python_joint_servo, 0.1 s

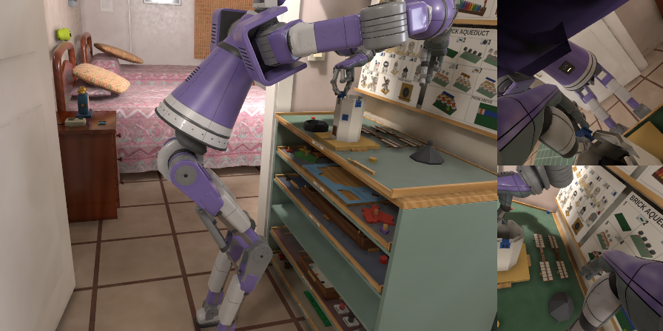R joints 145 65 -105 99 111 -62 -14, 530 -250 1084, 0 0 -100, 70 71 0, 96, tips 15 -10 124, 23 105 125, 7 105 126, -10 40 66. L joints 115 19 -83 82 132 -104 -113, 401 1 1003, -13 -20 -97, 99 -2 -13, 11, tips 15 -33 125, 24 -58 126, 7 -59 125, -10 -42 56. Torso joints 407. Base. Camera -337 -1264 1235, 29 89 -35, 96 -29 5
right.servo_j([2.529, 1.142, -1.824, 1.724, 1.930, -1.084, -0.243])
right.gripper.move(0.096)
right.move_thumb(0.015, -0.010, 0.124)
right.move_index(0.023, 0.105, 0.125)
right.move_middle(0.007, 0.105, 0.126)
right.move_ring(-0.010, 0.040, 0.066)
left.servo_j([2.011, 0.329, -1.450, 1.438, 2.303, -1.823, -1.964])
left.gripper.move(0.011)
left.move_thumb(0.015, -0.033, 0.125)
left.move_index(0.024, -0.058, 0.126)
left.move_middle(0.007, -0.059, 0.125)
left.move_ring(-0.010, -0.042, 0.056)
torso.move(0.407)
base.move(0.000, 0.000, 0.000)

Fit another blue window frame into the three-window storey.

left.servo_j([2.002, 0.330, -1.452, 1.439, 2.294, -1.819, -1.969])
left.gripper.move(0.000)
left.move_thumb(0.016, -0.045, 0.121)
left.move_index(0.023, -0.053, 0.124)
left.move_middle(0.006, -0.054, 0.124)
left.move_ring(-0.010, -0.042, 0.057)
